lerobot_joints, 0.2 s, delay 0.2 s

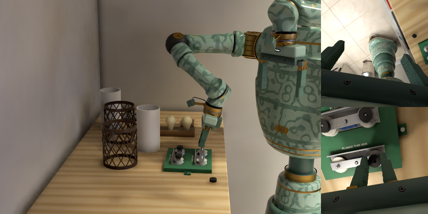R joints 99 36 -124 125 -142 88 -66, 372 -190 963, 19 -19 -96, -69 -72 0, 23. L joints 127 36 -107 75 157 -123 80, 517 253 1279, 0 0 -100, 0 -100 0, 110. Torso joints 412. Base. Camera 1572 1026 1593, -61 -74 -28, -77 63 0
{"right_j1.pos": 99.4, "right_j2.pos": 36.1, "right_j3.pos": -123.6, "right_j4.pos": 125.4, "right_j5.pos": -141.9, "right_j6.pos": 88.5, "right_j7.pos": -66.4, "right_grip.pos": 21, "left_j1.pos": 126.5, "left_j2.pos": 36.0, "left_j3.pos": -107.3, "left_j4.pos": 75.2, "left_j5.pos": 157.3, "left_j6.pos": -123.3, "left_j7.pos": 80.1, "left_grip.pos": 100, "t1.pos": 411.7, "forward.pos": 0.0, "left.pos": 0.0, "turn_left.pos": 0.0}

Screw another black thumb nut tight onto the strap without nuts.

{"right_j1.pos": 97.4, "right_j2.pos": 35.5, "right_j3.pos": -122.1, "right_j4.pos": 123.8, "right_j5.pos": -141.7, "right_j6.pos": 90.4, "right_j7.pos": -60.6, "right_grip.pos": 13, "left_j1.pos": 126.5, "left_j2.pos": 36.0, "left_j3.pos": -107.3, "left_j4.pos": 75.2, "left_j5.pos": 157.3, "left_j6.pos": -123.3, "left_j7.pos": 80.1, "left_grip.pos": 100, "t1.pos": 411.7, "forward.pos": 0.0, "left.pos": 0.0, "turn_left.pos": 0.0}
